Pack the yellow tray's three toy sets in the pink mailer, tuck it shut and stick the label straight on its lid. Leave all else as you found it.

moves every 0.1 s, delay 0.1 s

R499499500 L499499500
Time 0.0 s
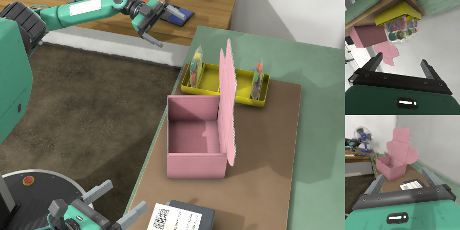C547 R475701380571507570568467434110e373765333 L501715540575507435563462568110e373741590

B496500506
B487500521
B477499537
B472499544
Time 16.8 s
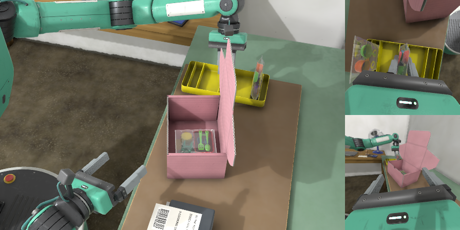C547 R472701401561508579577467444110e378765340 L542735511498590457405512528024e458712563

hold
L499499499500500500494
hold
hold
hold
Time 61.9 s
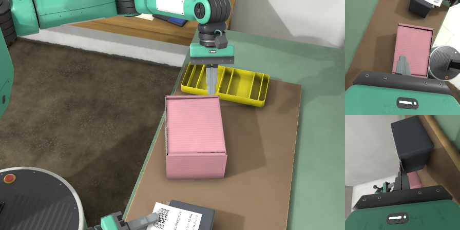C547 R490731383589508544490599503000e361747316 L525706459503589455400504501000e467689551

R502473513500499500500e518496501
R505475524500497500500
R509477534500495501500
R511478541500495501500e540504517
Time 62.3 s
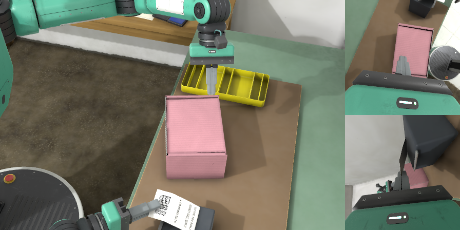C547 R492721388589508546490599503000e368746317 L525706459503589455400504501000e467689551

R511481543500495500500
R509485544500494500500
R509490546500494501500e536505524
R509495547500494501500e534505526
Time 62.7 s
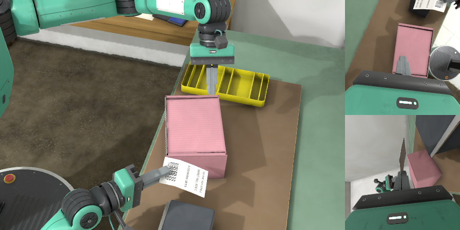C547 R497714406584509553489599502000e385749326 L525706459503589455400504501000e467689551

R508498547500494500500e531506528
R508500547500495500500e529505529
R508500548500495501500
R508499547500494501500
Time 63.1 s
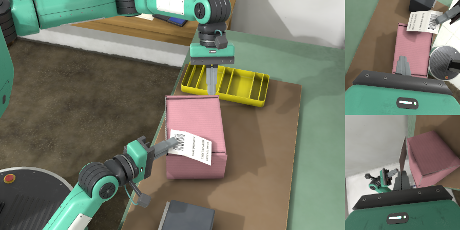C547 R502713427579509560487599501000e399751338 L525706460503589455400504501000e467689551

R507500547500494501500e526499530
R507500544500495500500e523497527
R504499527500497500500e514498517
hold
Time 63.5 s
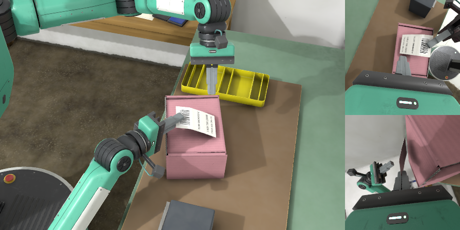C547 R506713446574510566486599500000e410751351 L525706460503589455400504501000e467689551

hold
hold
hold
hold
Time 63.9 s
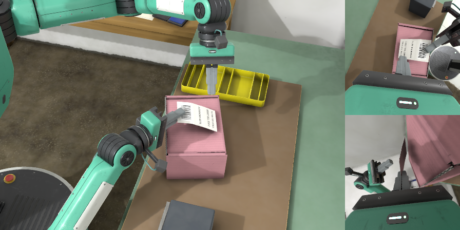C547 R506713450573510567486599500000e412751353 L525706460503589455400504501000e467689551

hold
R498499499
hold
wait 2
R498507500500500502500 L499509494
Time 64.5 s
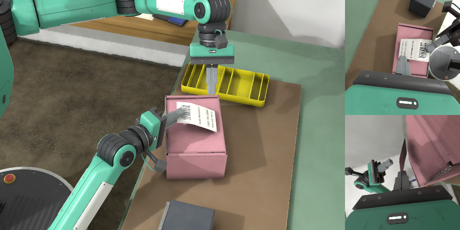C547 R506713450573510567486599500000e411751353 L525706460503589455400504501000e467689551

R497514501500500503500 L499519488
R497515501500500502500 L499524485500499500500
R496511501 L499522486
R495510500 L498522487
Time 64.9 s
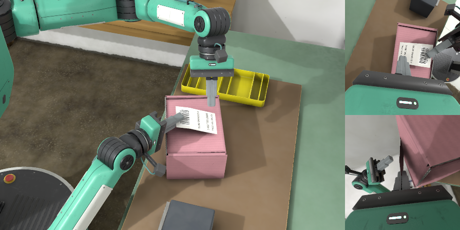C547 R506719450573513567483599500000e410753353 L525714455503589455400503500000e467692549

R496509499 L498520488
L499517491
R499501500 L499512495
L499509498
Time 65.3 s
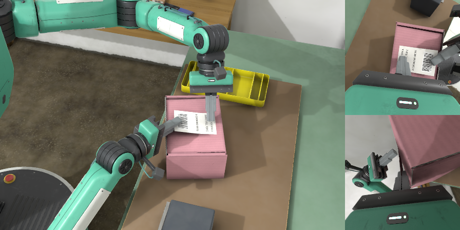C547 R505722450573513567483599500000e407756353 L525723450503589455400504500000e467697546

L499507500
L499505500
hold
hold
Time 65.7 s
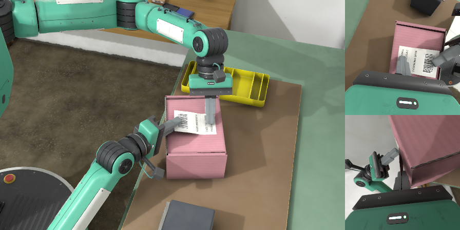C547 R505722450573513567483599500000e407756353 L525724450503589454400504500000e467699546

R499496500501500500513e504496497
R499494500e505495497 L499503500e501498498
R499495500e503497499
R497497500e500499500
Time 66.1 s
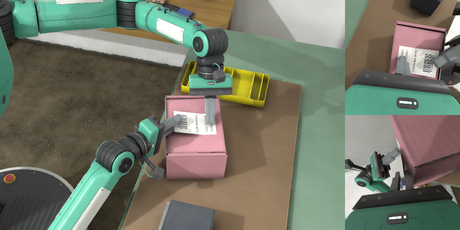C547 R505721450573513567483599500013e408755353 L525724450503589454400504500000e467698546

R485497499
R472496499 L499502500
R468497498 L499494500
R469496495500500500531e485506492 L496486499501500501516
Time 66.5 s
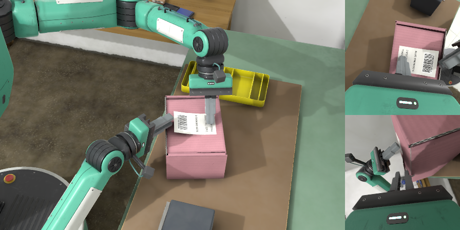C547 R497720450573512567483599500013e405757352 L525724450503589454400504500000e467698547

R473493484 L483486499
R477490471500500500540 L470493499500499501521
R480488463500499500537e481485461 L465499500500499502500
R483489462e481481458 L468501500500500502500
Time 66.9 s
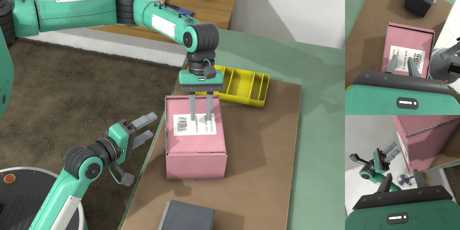C547 R486717441573513567483599500071e397758345 L516721450502589455400502499031e467697549

R489493476e487487474 L478505500
R496497492 L490509500
L497511501
L499511501500500501503
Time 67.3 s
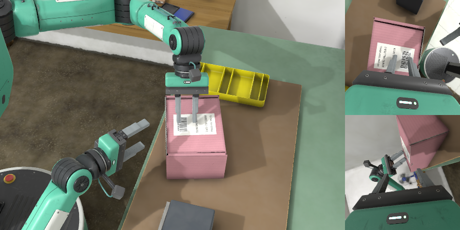C547 R482714433573513568483599500080e391753334 L508724450501589455400501500031e465699553

L499506500
L499504500500500499500
L500504500500500496500
L500504500501500493500
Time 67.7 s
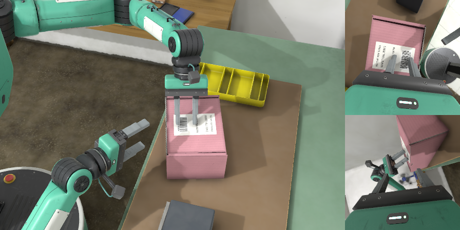C547 R482714433573513568483599500080e391753334 L508725450502589454400502500034e464700554

L500503500501500495500
hold
hold
hold
L498490502
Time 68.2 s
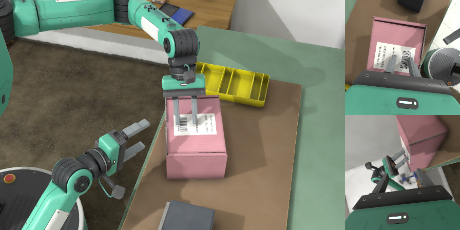C547 R482714433573513568483599500080e391753334 L508725450507589454400507500034e464700555

L496475505500500499518
L490467515e497485511
L484469526500500500536e492484521
L482472532
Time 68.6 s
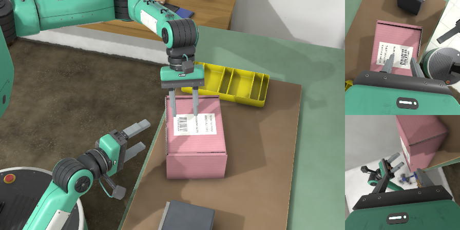C547 R482714433573513568483599500080e391753334 L506717453507589455400508500052e463696558

L481473533500501500519
L480474533
L481475531
L488484519
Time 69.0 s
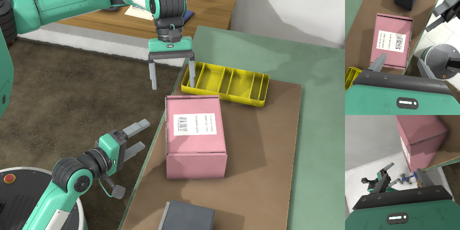C547 R482714433573513568483599500080e391753334 L499705468507589454400508500090e457691570

hold
L499500499
hold
hold
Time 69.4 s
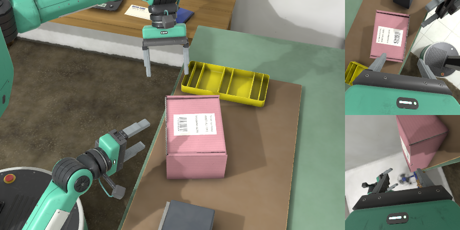C547 R482714433573513567483599500080e391753334 L496701473507589455400508500090e455690574

hold
hold
L498498499
hold
hold
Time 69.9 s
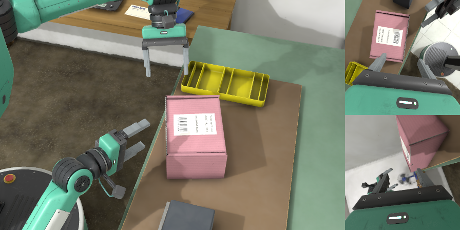C547 R482714433573513568483599500080e391753334 L496701473507589455400508500090e455690574

hold
hold
hold
hold
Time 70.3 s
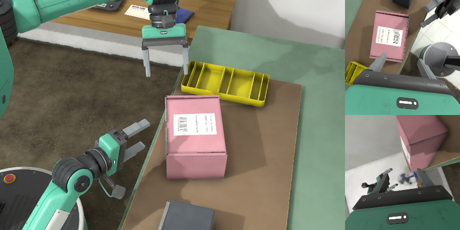C547 R482714433573513568483599500080e391753334 L496701473507589455400508500090e455690574

hold
hold
hold
hold
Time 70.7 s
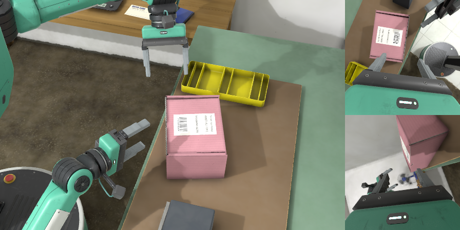C547 R482714433573513568483599500080e391753334 L496701473507589455400508500090e455690574

done
